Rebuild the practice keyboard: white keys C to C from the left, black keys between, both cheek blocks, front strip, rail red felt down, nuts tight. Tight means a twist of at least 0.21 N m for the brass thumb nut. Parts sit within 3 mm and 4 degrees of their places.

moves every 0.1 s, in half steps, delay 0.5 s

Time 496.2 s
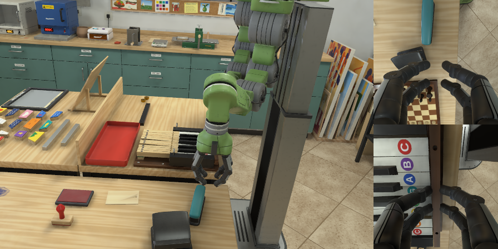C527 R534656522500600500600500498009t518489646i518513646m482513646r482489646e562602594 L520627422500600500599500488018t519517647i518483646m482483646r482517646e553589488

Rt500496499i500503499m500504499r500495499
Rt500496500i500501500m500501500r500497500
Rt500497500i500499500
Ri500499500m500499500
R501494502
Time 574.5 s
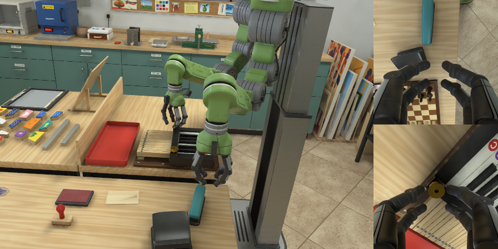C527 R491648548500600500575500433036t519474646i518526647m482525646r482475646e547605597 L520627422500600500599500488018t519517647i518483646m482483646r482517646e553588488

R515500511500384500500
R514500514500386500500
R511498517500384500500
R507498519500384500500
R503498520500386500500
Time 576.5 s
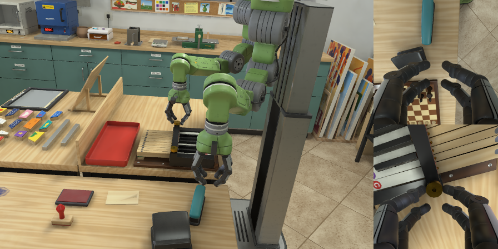C527 R495648556500600500404500527026t518477647i518519647m482518646r482483647e555591604 L520627422500600500599500488018t519517647i518483646m482483646r482517646e553588488

R507496485498616501500i500461477m500475486r500524486
R503496484498614501500t500528487i500462478m500476486r500523486
R498496484501614502500t500526488i500463479m500477486r500522486
R494498485501614502500t500525489i500464480m500478487r500521487
R489498487500614500500t500524489i500466481m500480488r500520488
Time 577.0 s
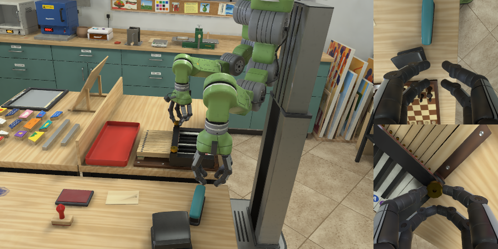C527 R498648554500600501439499579020t518481645i518517646m482506641r482496640e555595604 L520627422500600500599500488018t519517647i518483646m482483646r482517646e553588488

R486496490498616501500t500523490i500467482m500481489r500519489
R485496493499616503500i500467483r500518490
R481498496501614502500t501522490i499468483m500482490r500517490
R480498499500614500500t501522491i499468484
R480498503500614500500
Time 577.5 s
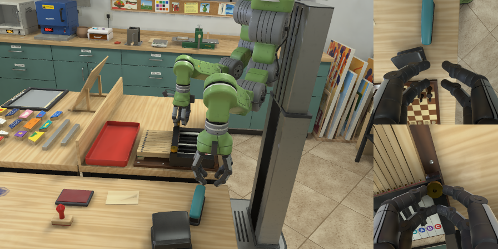C527 R499648550500600500528500596020t518481646i518517646m482506642r482496641e554599601 L520627422500600500599500488018t519517647i518483646m482483646r482517646e553588488

R479498508501614502500t500521491i499469484m500483491r500516491
R483498511501614502500t500520492i499469485m500484492r500515492
R484498515501614502500t500518493i499470486m500486493r500514493
R487498518500614500500t500517493i499472486m500487493r500513493
R491498521500614500500i499473488m500488494r500512494
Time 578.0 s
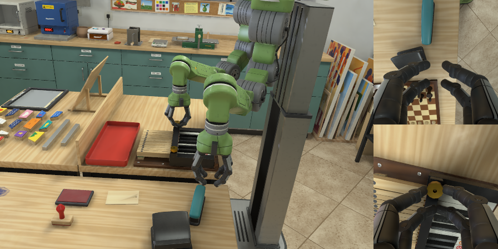C527 R495648547500600500599500512021t518481646i518517646m482506642r482496641e550603598 L520627422500600500599500488018t519517647i518483646m482483646r482517646e553588488

R493498522500614500500t500515494i499474489m500489495r500510495
R498498522500614500500t501514494i499475489m500490495r500509495
R502498523502614499500t501514495i499476490m500491496r500508496
R506498521502614499500t500513495i499477490m500492496
R510498520500614500500i499477490r500508496
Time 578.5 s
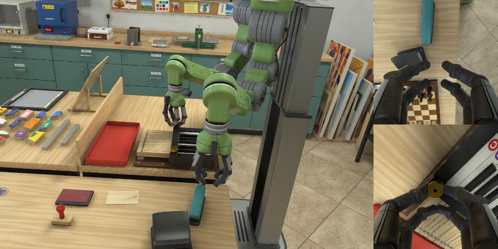C527 R490648548500600500560500420021t518481646i518518647m482506642r482496642e547607597 L520627422500600500599500488018t519517647i518483646m482483646r482517646e553588488

R513500518500614500500t500513495i499478490m500493496r500507496
R515500516500614500500i499478491r500507497
R517498511500614500500i499478491
R515498507500592500500t500506498i499489496m500496499r500503499
R510500505499556498500t499500500i500501500m500500501r500501500
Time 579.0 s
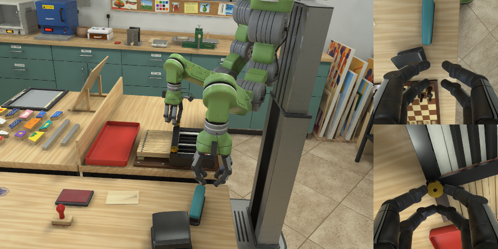C527 R490648552500600500470500405021t519481646i518518647m482506642r482495642e547610599 L520627422500600500599500488018t519517647i518483646m482483646r482517646e553588488

R501500502499500498500t500499500m500501500r500499500
R491498499500438500500t500499500i500502500m500501500r500498500
R488498496500398500500t500499500i500502500m500502500r500498500
R487498494500384500500t500498500i500503500m500503500r500497500
R490500491500384500500t500494500i500505500m500511502r500487502
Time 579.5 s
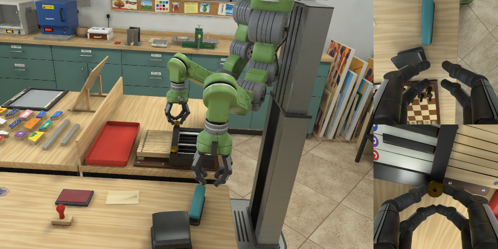C527 R493648556499600500402499478022t519481646i518518647m482507642r482495642e550614601 L520627422500600500599500488018t519517647i518483646m482483646r482517646e553588488

R493500488500384500500t500495500i500505500m500513503r500485503
R494498485498384501500t500498500i500503500m500512503r500486503
R498498484498384501500m500508502
R503498484498386501500r500495502
R507498485501386502500m500503500r500497501
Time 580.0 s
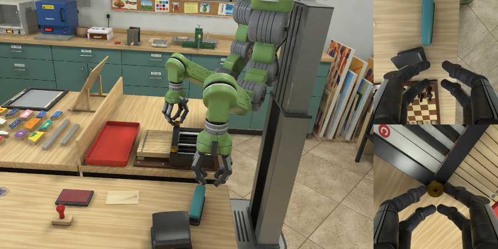C527 R491648555500600500417500444027t519478647i518521647m482509643r482493643e548611600 L520627422500600500599500488018t519517647i518483646m482483646r482517646e553588488

R510498488501386502500
R513498489500384500500m500501500
R516498492500384500500
R517498494498386501500
R518500497500386500500
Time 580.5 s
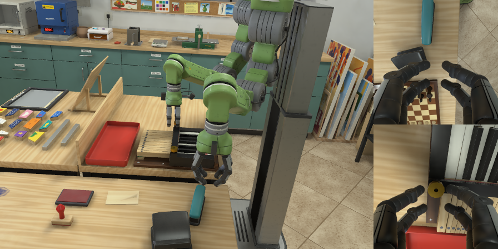C527 R490648550500600500520500402036t519474647i518525647m482524647r482476646e547607598 L520627422500600500599500488018t519517647i518483646m482483646r482517646e553588488

R520500501500384500500
R519498506500384500500
R518498508500384500500
R515498511500386500500
R514498514500386500500
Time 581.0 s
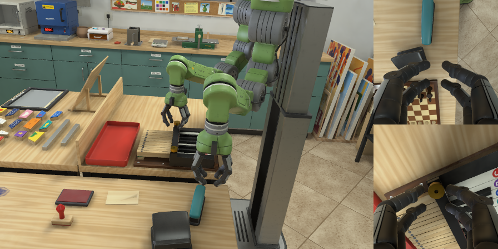C527 R492648547500600500595500469036t519474647i518525647m482525646r482475647e549604597 L520627422500600500599500488018t519517647i518483646m482483646r482517646e553588488

R511500517500386500500
R507500519500386500500
R503498520500384500500
R501498519500384500500
R498500518500384500500
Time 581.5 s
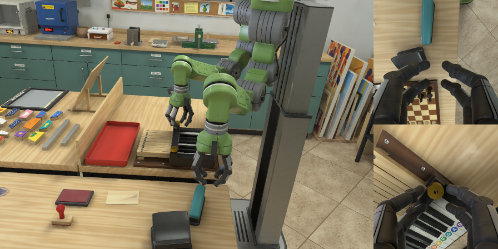C527 R497648548500600500573500569036t519474647i518525647m482525647r482474647e552601600 L520627422500600500599500488018t519517647i518483646m482483646r482517646e553588488

R494500517500384500500
R490498514500384500500t500506500i500494500m500495500r500505500
R487498511500386500500
R490500508500412500500t500506500i500494500m500495500r500505500
R496500506500456500500t500501500i500494500m500495500r500505500
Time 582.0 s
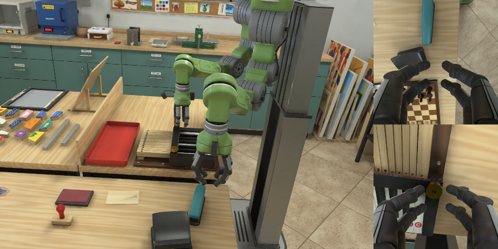C527 R498648553500600500476500597036t519474647i518525647m482525647r482474647e555597603 L520627422500600500599500488018t519517647i518483646m482483646r482517646e553588488

R500498504500488500500m500495500r500505500
Rt500508497i500491496m500492497r500508497
Rt500520492i500476489m500478490r500523490
R506500500500526500500t500529486i500464479m500468481r500533481
R512498498501570502500t500527487i500466481m500475485r500526485
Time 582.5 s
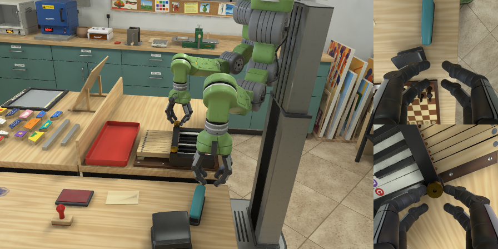C527 R496648555500600500407500538027t519479647i518521647m482522647r482478647e555592604 L520627422500600500599500488018t519517647i518483646m482483646r482517646e553588488

R515498494499602503500t500525489i500467483m500482491r500518490
R514498491498612501500t500524490i500469485m500484493r500516492
R510498488500614500500t500522491i500471486m500486494r500514493
R506498487500616500500t500521491i500472486m500487493r500513493
R503498486500614500500t500520492i500474488m500489494r500512494
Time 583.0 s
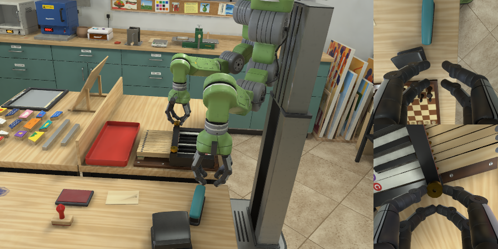C527 R495648556500600500406500534020t519481646i518517646m482506641r482495641e555592604 L520627422500600500599500488018t519517647i518483646m482483646r482517646e553588488

R499498485500616500500t500518493i500476490m500491496r500510496
R494498485500616500500i500477490m500492496r500509496
R491498488501614502500t500517494i500478491m500493497r500508497
R488498490501614502500t501516494i500479491m500494497r500507496
R486498492501614502500t501515495i500480492m500495498r500506497
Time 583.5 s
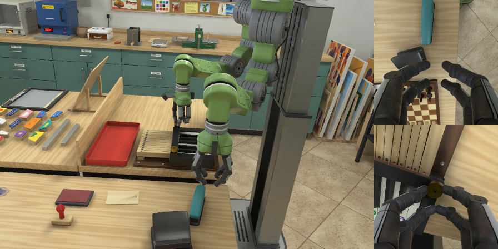C527 R498648552500600500477500597020t518481646i518517646m482505642r482495642e555597603 L520627422500600500599500488018t519517647i518483646m482483646r482517646e553588488

R483498496498614501500t501514495i500481493m500496499r500505498
R482498498498616501500t500513495i500482493m500497498r500503498
R482498503500616500500t500512496i500483494m500498499r500502499
R481500507500614500500t500510496i499485494m500499499r500501499
R483500511501614502500t501510497i499485495m500500501r500501500
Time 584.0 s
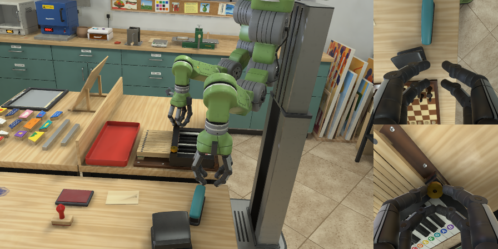C527 R497648548500600500573500568021t518481647i518518647m482506642r482494642e552601600 L520627422500600500599500488018t519517647i518483646m482483646r482517646e553588488

R486498514501614502500t501509497r500500501
R489498515500614500500i499485494r500501500
R490500519500614500500t500508497i499485495m500500499r500500499
R494500519500614500500t500507498i499487496m500502500r500498500
R499498520500614500500t500505498i499489496m500503501r500497501
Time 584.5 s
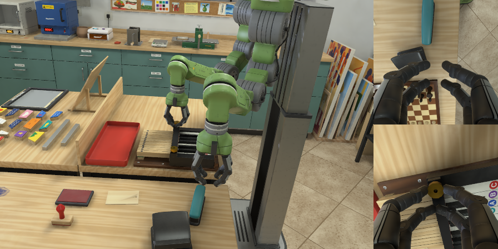C527 R493648547500600499595500470021t518482647i518519647m482507642r482493642e548605597 L520627422500600500599500488018t519517647i518483646m482483646r482517646e553588488

R501498521500616500500t500506498i499488496r500498501
R503500520500614500500t500507497i499486495m500500501r500501500
R509500518500614500500t500508497i499485494m500498499
R513500517500614500500i499485495
R514500514500614500500i499485495r500502499
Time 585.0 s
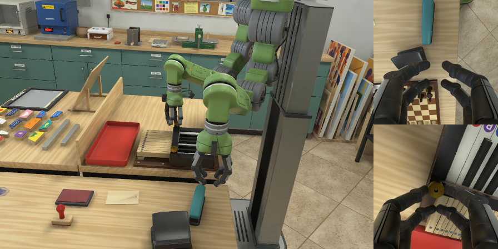C527 R490648550500600500522500402022t518482647i518519647m482508643r482492643e547608597 L520627422500600500599500488018t519517647i518483646m482483646r482517646e553588488

R515498511500614500500t501509497i499485495m500498499
R514498508500592500500t500505499i499492498m500499500r500501500
R510500505500556500500t500501500i500501500m500501500r500499500
R501500502500500500500t499500499i500502500r500498500
R491500499500438500500t500499499i500503500m500503500r500497500
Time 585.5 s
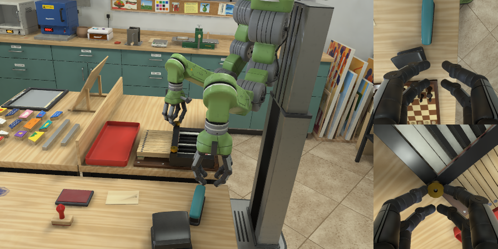C527 R491648555500600500426500433022t518482647i518519647m482508643r482492643e548612600 L520627422500600500599500488018t519517647i518483646m482483646r482517646e553588488

R486500497500400500500i500503500m500503501r500497501
R486498492500388500500t500498500i500503500m500504501r500496501
R489498489500386500500t500494500i500506500m500511502r500489502
R493498488500384500500t500495500i500504500m500512502r500488502
R497498486500386500500t500498500m500511502r500489502
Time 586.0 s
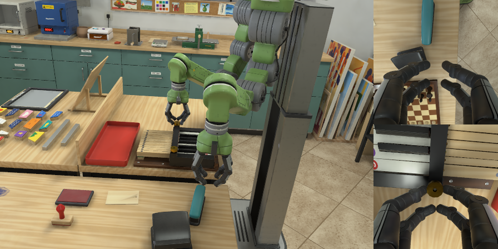C527 R493648556500600500401500488024t518480647i518519647m482508643r482492643e550614601 L520627422500600500599500488018t519517647i518483646m482483646r482517646e553588488

R501498485500386500500m500507502r500493502
R503498486498388501500m500504501r500496501
R505498485498386501500
R508498486500388500500
R513498489500388500500m500501500r500499500
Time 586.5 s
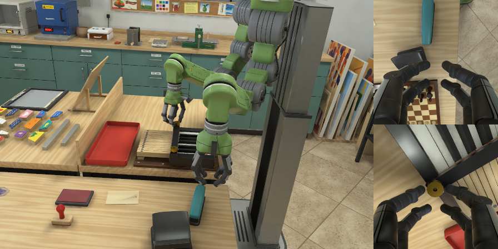C527 R490648553500600500455500410035t518474647i518525647m482518645r482482645e547610599 L520627422500600500599500488018t519517647i518483646m482483646r482517646e553588488

R515498490500386500500
R517500494500386500500
R518498497498386501500
R520500501498388501500
R519500504500388500500
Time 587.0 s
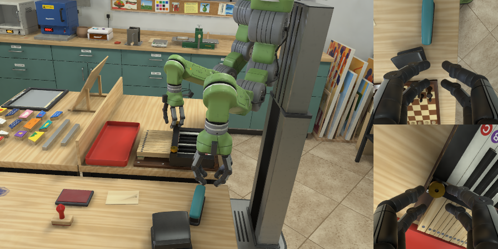C527 R490648549500600500556500417035t518475647i518526647m482525646r482475646e547606597 L520627422500600500599500488018t519517647i518483646m482483646r482517646e553588488

R518498508500386500500
R517498511500386500500
R514500514500386500500
R512500515500388500500
R509498518500386500500
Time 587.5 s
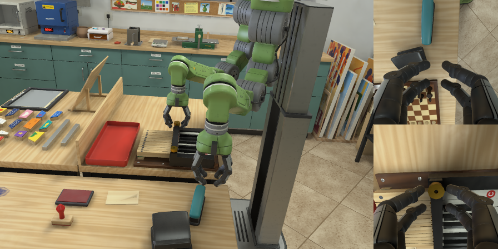C527 R494648547500600500600500506035t518475647i518526647m482525646r482475646e550603598 L520627422500600500599500488018t519517647i518483646m482483646r482517646e553588488

R505498519500386500500
R501498519500386500500
R498500518500388500500t500506500i500494500m500495500r500504500
R496500517500386500500
R495500515500412500500t500506500i500494500r500504500
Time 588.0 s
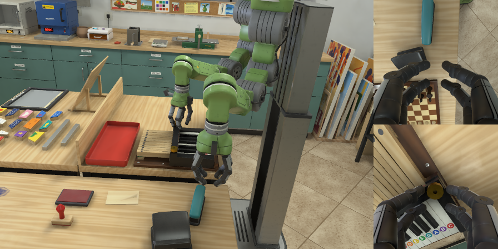C527 R498648549500600500544500590035t518475647i518526647m482525646r482475646e553600601 L520627422500600500599500488018t519517647i518483646m482483646r482517646e553588488

R497498510500456500500t500500499i500494499m500495500r500504500
R500498504500488500500m500495500r500504500
Rr500504500
Rt500507498i500492497m500493497r500507497
R504498499498524501500t500521492i500473487m500475488r500525488
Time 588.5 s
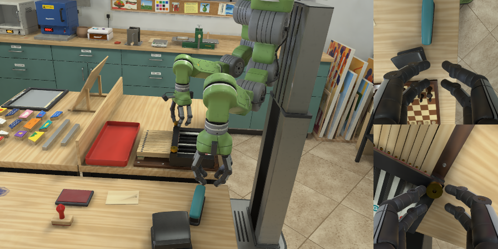C527 R498648554500600500444500583028t518478647i518522647m482522646r482477646e555596604 L520627422500600500599500488018t519517647i518483646m482483646r482517646e553588488

R508498493498566501500t500533484i500459474m500461475r500539476
R508498488500596500500t500536480i500455468m500463473r500537474
R506498487500604500500t500536480i500454468m500468477r500532478
R503498486501606502500
R499498485501606502500t501535480i500454467
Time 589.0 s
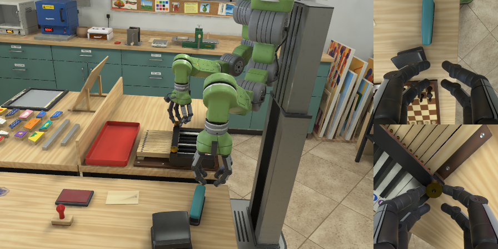C527 R497648555500600500429500570024t518478646i518517646m482516646r482483646e555595604 L520627422500600500599500488018t519517647i518483646m482483646r482517646e553588488

R495498487500606500500
R493496488498606501500
R489498489499606503500
R486498490501608502500
R483496496500608500500
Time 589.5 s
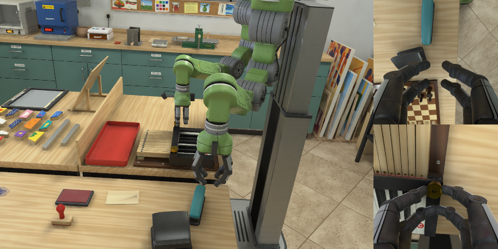C527 R499648551500600500500500600019t518481646i518516646m482504641r482495641e555599603 L520627422500600500599500488018t519517647i518483646m482483646r482517646e553588488

R482496498500606500500
R481498501501606502500
R481498505501606502500
R482496509501606502500
R483496513500606500500
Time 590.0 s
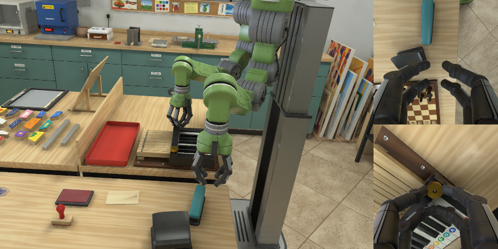C527 R497648548500600500577500563019t518481646i518516646m482504641r482495641e552602599 L520627422500600500599500488018t519517647i518483646m482483646r482517646e553588488

R484498515500606500500
R487498518501606502500
R492498518501590502500
R495498515501560502500
R497498510500532500500
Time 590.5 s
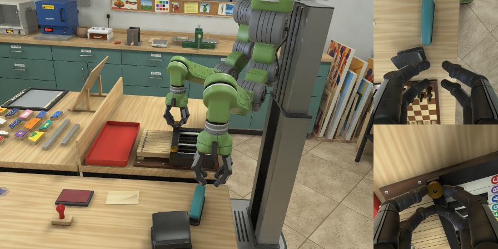C527 R493648547500600500596500471019t518482646i518517646m482504641r482495641e548605597 L520627422500600500599500488018t519517647i518483646m482483646r482517646e553588488

R498498507500514500500
hold
hold
R499498509503522501500
R499498513503548501500
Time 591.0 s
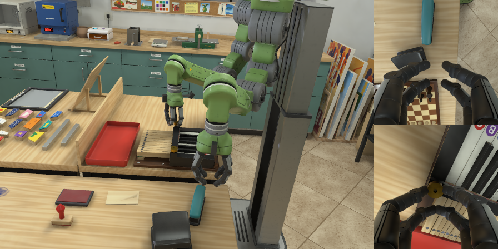C527 R490648549500600500534500406019t519482646i518517646m482504641r482495641e547608597 L520627422500600500599500488018t519517647i518483646m482483646r482517646e553588488

R499498515500558500500
R499498515500560500500
R501498515500560500500
R503498514500558500500
R502498512500548500500
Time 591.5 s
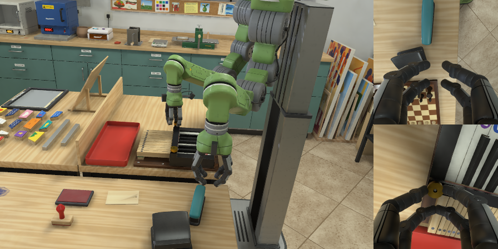C527 R490648550500600499526499404019t519482646i518517646m482504641r482495641e547609597 L520627422500600500599500488018t519517647i518483646m482483646r482517646e553588488

R502498510500536500500
R503496507500520500500
hold
hold
R503498507502522499500e500494500
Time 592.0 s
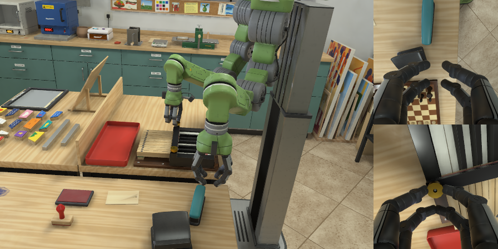C527 R490648552500600500468499405019t518482646i518517646m482504641r482495641e547611598 L520627422500600500599500488018t519517647i518483646m482483646r482517646e553588488

R504498511502544499500
R507498512500554500500
R506498511500554500500
R506498511500546500500
R505496509500536500500
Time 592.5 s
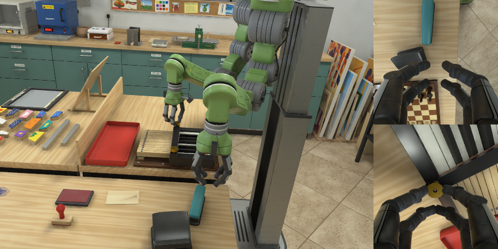C527 R490648553500600499453499412019t518482646i518517646m482504641r482495641e548611599 L520627422500600500599500488018t519517647i518483646m482483646r482517646e553588488

R503498507500522500500
R502498506
hold
hold
R505498507500526500500
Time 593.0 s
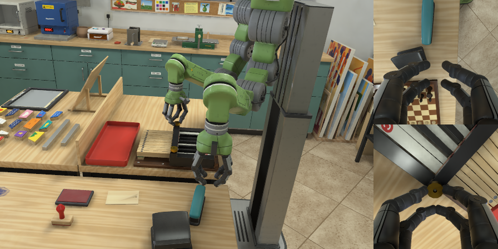C527 R491648555500600500420500440019t518482646i518517646m482504641r482495641e549612600 L520627422500600500599500488018t519517647i518483646m482483646r482517646e553588488

R507498508500546500500
R505498507500536500500
hold
hold
R501498502500500500500
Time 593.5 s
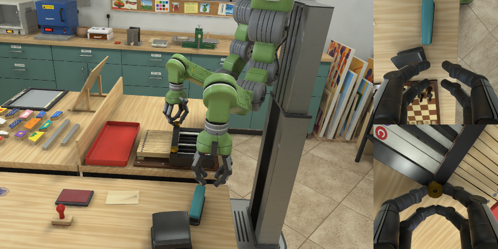C527 R492648555500600500415500447019t518482646i518517646m482504641r482495641e549612600 L520627422500600500599500488018t519517647i518483646m482483646r482517646e553588488

hold
hold
hold
R503498501500500500500
Rt502534481i499452466
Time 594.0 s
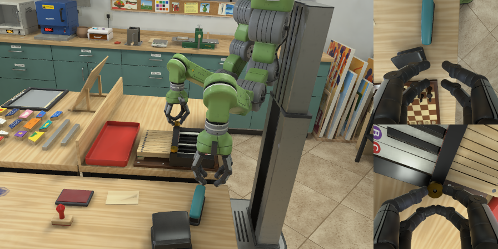C527 R492648555500600500406500466019t517482646i518517646m482504641r482495641e549613600 L520627422500600500599500488018t519517647i518483646m482483646r482517646e553588488

Rm500469477r500531478
Rm500470477r500530478
Rt501532482i500454468m500472478r500528479
Rt501516493i500475488m500487491r500513491
Rt500499500i500499500m500503500r500497500
